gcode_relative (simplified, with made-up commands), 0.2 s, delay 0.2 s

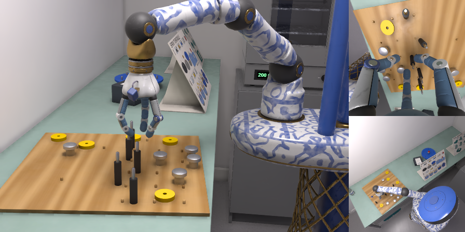R 459 456 157, 0 1 -100, 86 -51 -1, 36, tips 0 -26 147, 22 13 147, -23 13 147. Base. Camera 259 1443 530, 11 -94 -32, -99 -13 2

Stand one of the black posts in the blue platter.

G91 G1 X0.0 Y0.0 Z0.0 A0.0 B0.0 C0.0 S36.7
M100 (base) 0.0 27.7 0.0
